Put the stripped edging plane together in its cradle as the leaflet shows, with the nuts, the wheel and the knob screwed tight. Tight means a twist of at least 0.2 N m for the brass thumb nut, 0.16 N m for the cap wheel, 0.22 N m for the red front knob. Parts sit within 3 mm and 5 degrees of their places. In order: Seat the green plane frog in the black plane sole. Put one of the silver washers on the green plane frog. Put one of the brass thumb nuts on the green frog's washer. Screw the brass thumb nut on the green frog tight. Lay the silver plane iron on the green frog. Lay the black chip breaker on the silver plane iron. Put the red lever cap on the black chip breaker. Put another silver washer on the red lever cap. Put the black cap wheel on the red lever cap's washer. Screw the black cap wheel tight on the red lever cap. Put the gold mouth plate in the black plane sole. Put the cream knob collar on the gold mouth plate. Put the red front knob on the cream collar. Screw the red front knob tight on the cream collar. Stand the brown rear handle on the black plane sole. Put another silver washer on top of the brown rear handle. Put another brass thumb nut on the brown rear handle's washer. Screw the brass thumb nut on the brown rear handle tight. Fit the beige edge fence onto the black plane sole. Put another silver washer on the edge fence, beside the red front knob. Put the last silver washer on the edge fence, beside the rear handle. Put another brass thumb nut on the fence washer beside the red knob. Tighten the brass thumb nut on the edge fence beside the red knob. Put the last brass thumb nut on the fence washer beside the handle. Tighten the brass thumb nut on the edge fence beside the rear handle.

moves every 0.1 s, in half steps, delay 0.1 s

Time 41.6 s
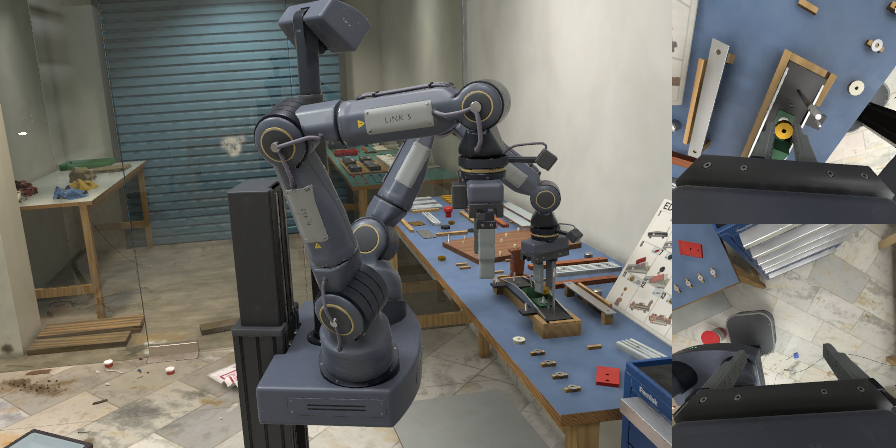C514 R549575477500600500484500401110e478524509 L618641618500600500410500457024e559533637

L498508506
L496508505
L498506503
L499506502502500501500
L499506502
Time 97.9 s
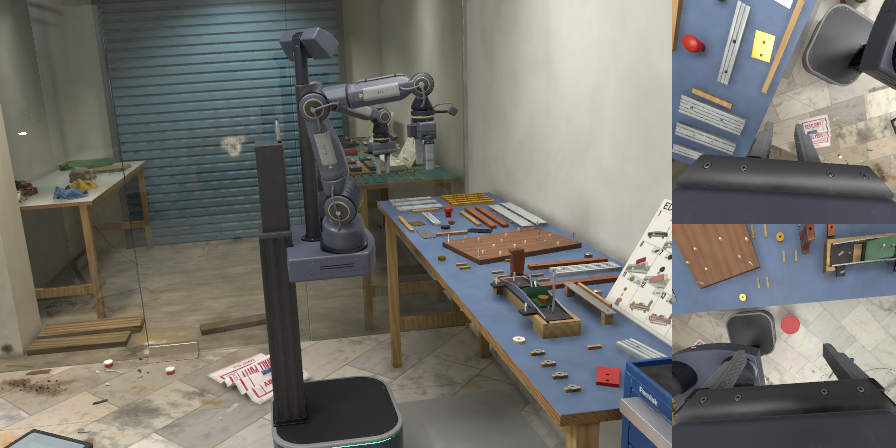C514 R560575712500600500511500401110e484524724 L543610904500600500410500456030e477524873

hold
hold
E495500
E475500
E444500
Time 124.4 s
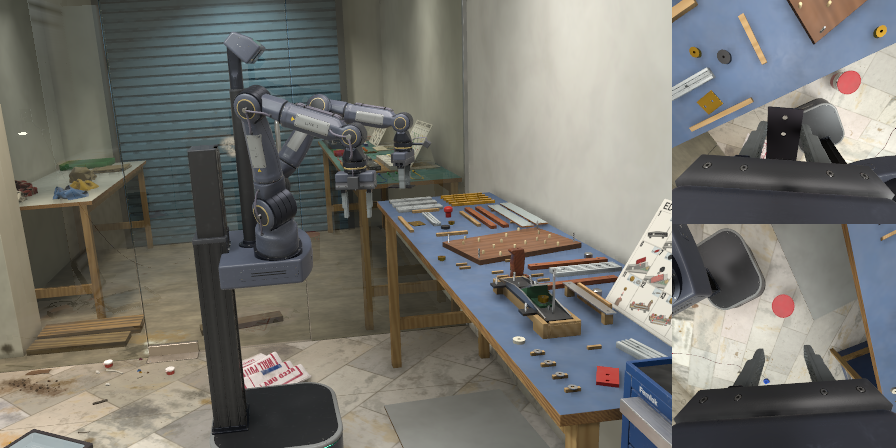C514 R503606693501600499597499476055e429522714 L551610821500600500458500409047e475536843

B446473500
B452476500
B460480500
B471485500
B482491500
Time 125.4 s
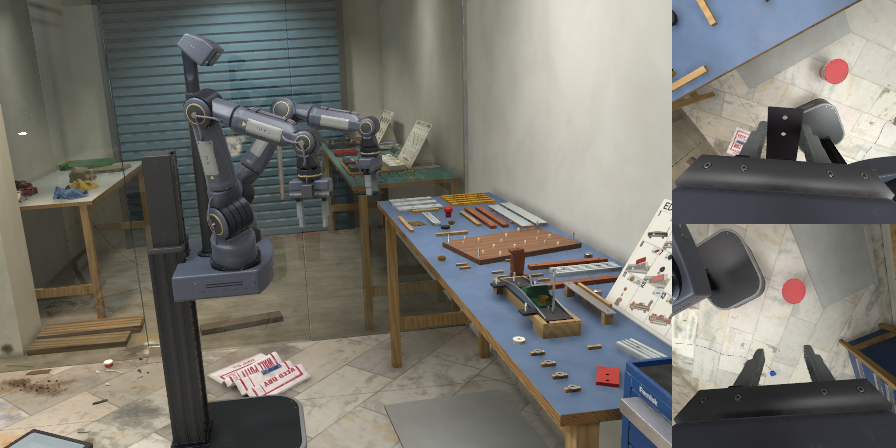C514 R478606675501600499597499476055e407522695 L526610802500600500458500409047e453536824

B500466500
B500459500
B500453500
B500447500
R498500498 B500442500
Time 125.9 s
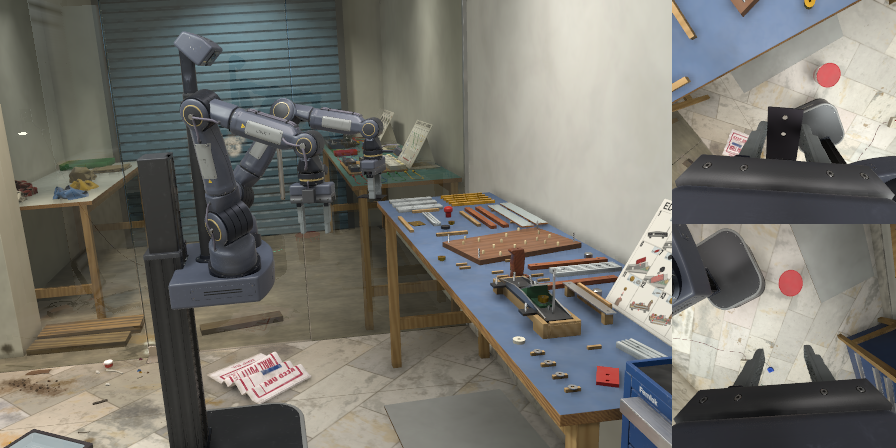C514 R480606654501600499597499476055e409522674 L528610782500600500458500409047e455536803

B500436500
B500434500
B500428500
B500427500
B500424500
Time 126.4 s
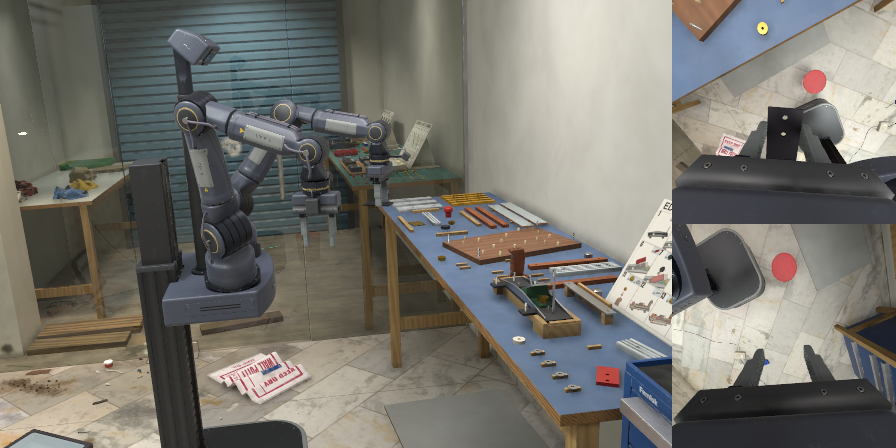C514 R484606621501600499597499476055e413522639 L531610748500600500458500409047e458536768

B500425500
B500423500
B500422500
B500423500
B500426500
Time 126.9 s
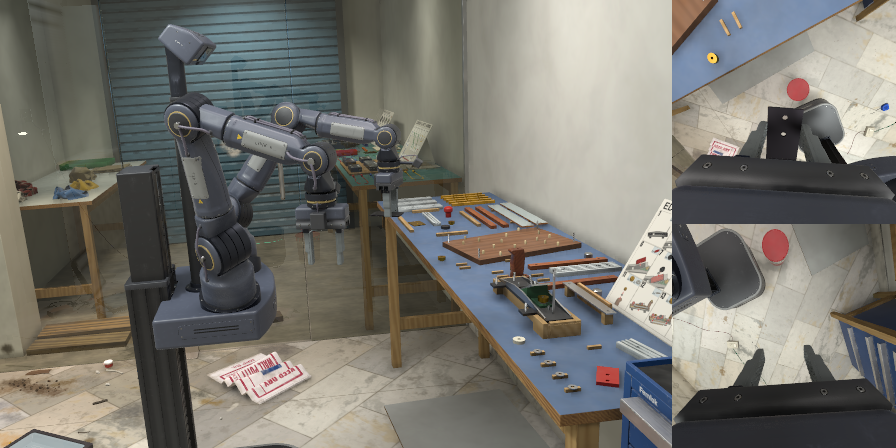C514 R488606582501600499597499476055e417522601 L535610709500600500458500409047e463536730

B500427500
B500432499
B500435499
B500440500
B500445500
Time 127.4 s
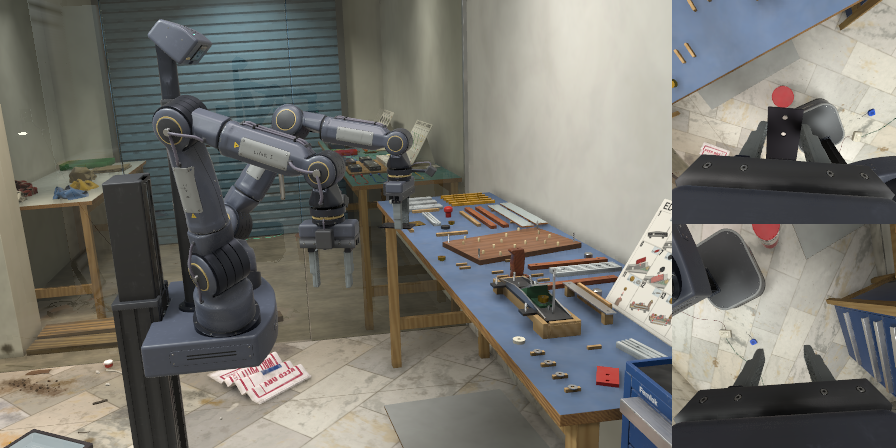C514 R492606546501600499597499476055e421522566 L539610673500600501458501409047e466536695

B500449500
B500456500
B500461500
B500470500
B500476500
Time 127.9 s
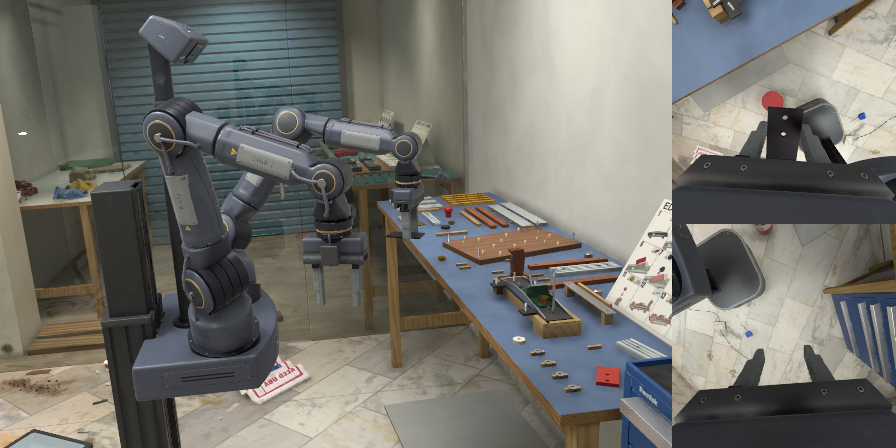C514 R494606521501600499597499476055e423522544 L542610648500600501458501409047e469536673

B500484500
B500491500
B503494496
B510489485
B521477469
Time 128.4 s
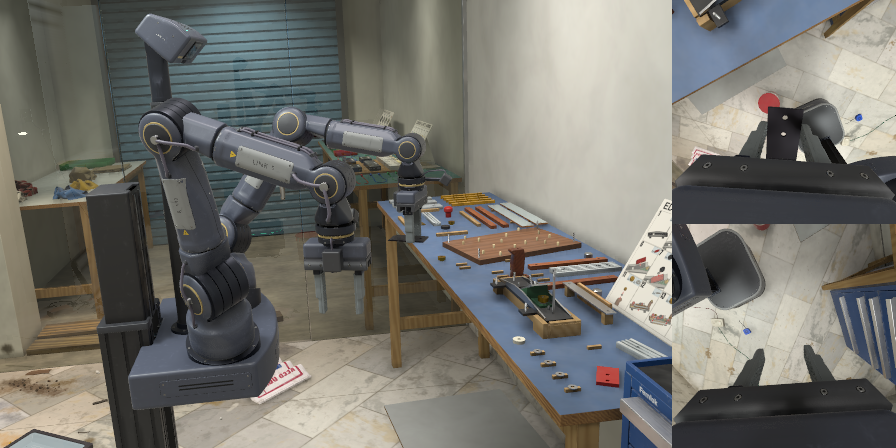C514 R494605516501600499597499475055e424522538 L543610643500600500458500409047e472536667

B530466455
B536459446
B538457442
B538458443
B531466453
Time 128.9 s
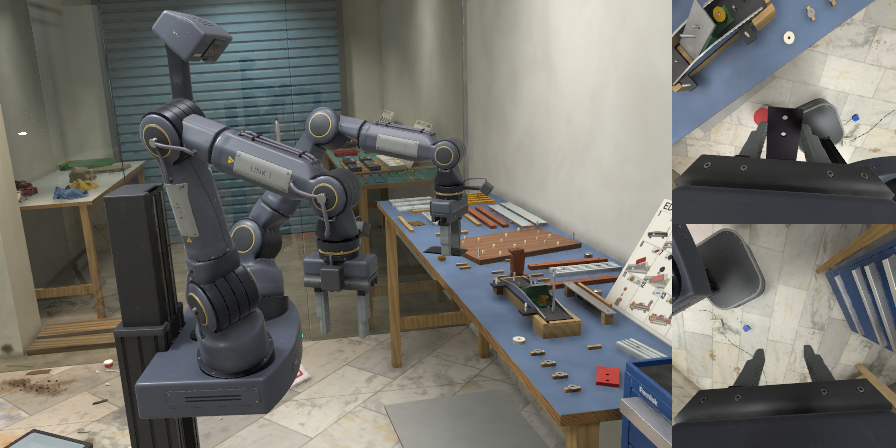C514 R496606485500600499591499459055e430522518 L565610601500600500443500418047e500536636

B523475466
B511487483
B509495495
B518496500
B534493501
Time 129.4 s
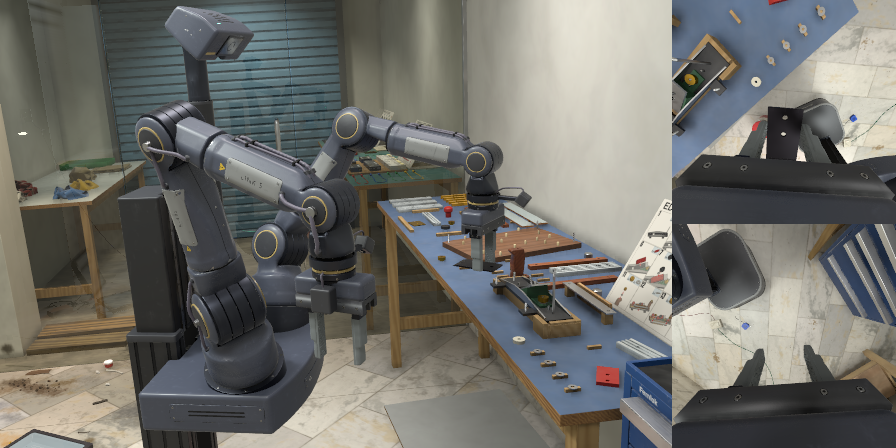C514 R494605471501600499587499451055e433522511 L573609581501600500436501423047e511536623

B548489501
B556487500
B559486500
B557487500
B550488501
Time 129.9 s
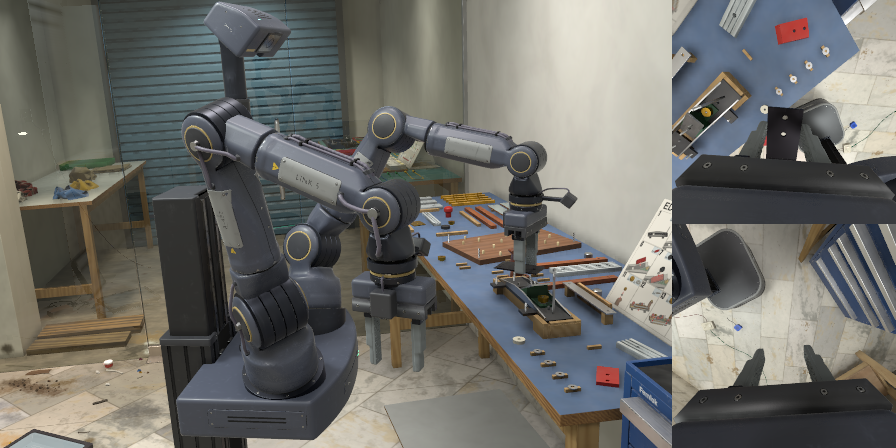C514 R520606460500600499588499452055e459522499 L599610570500600500436500423047e537536612

B539491500
B526494500
hold
hold
hold
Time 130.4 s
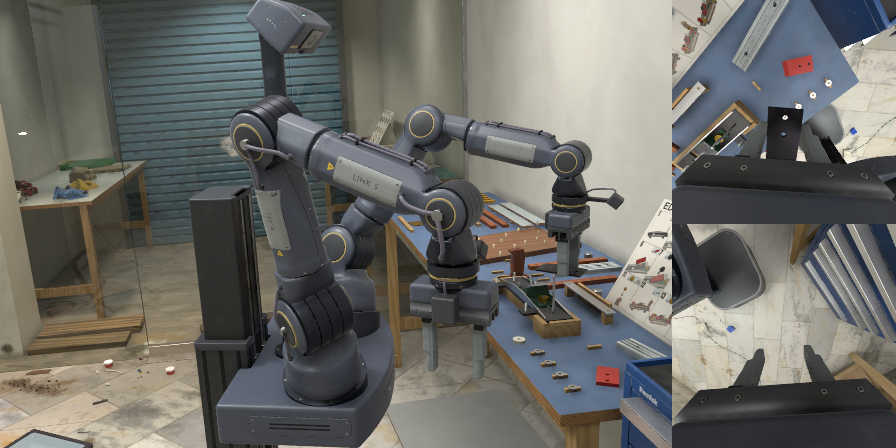C514 R534606455500600499588499452055e470522496 L612610565500600501436500423047e547536608

hold
hold
hold
hold
hold
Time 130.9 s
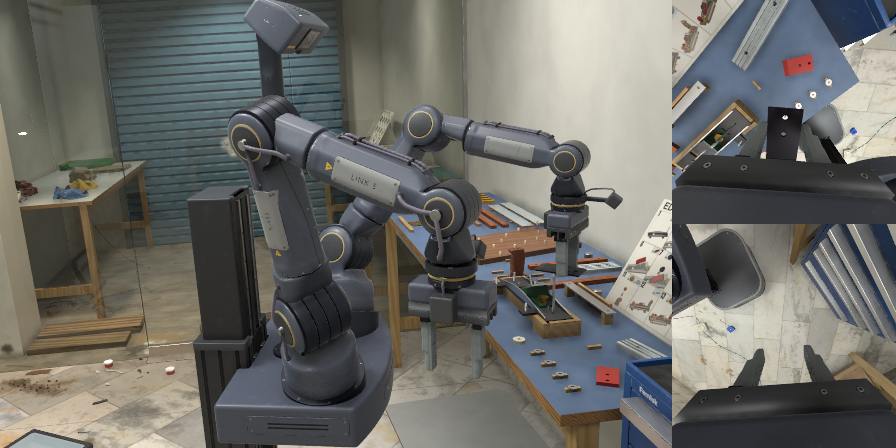C514 R533606455500600499588499452055e470522495 L612610565500600500436500423047e548536608

E512499
E537497
E572495
E603493
E622491
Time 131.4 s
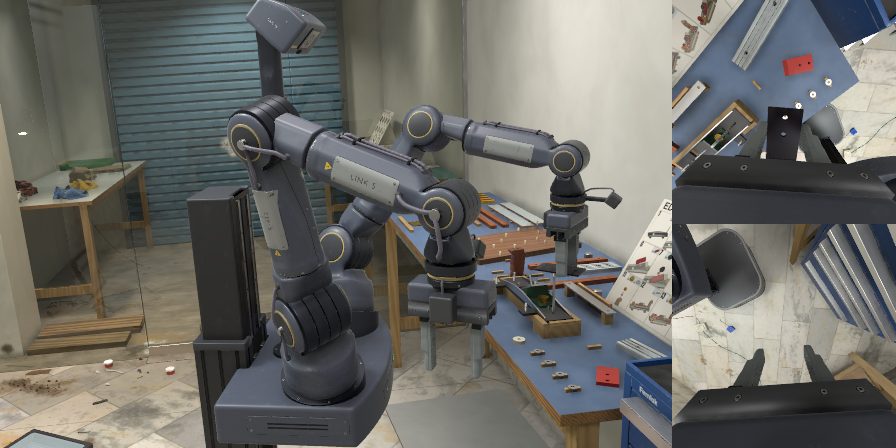C514 R533606455500600499588499452055e470522495 L612610565500600500436500423047e548536608

E622491
E604493
E570495
hold
hold
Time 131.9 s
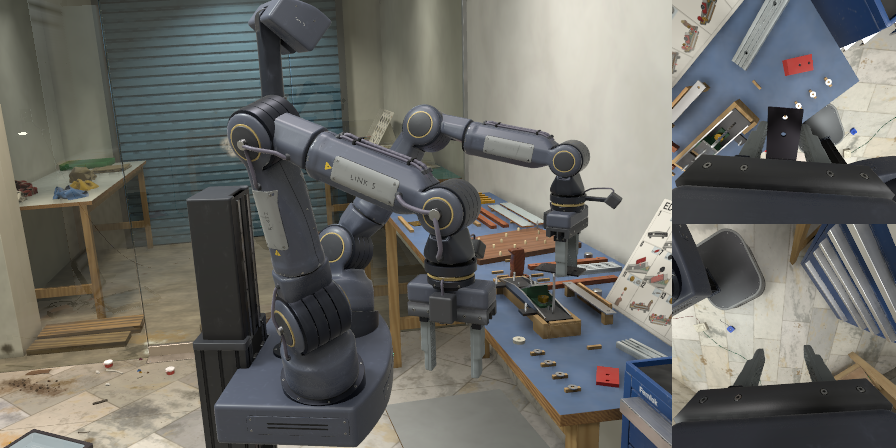C514 R533606455500600499588499452055e470522495 L612610565500600500436500423047e548536608

hold
hold
hold
hold
L498496508500502500500
L500494518498504499500
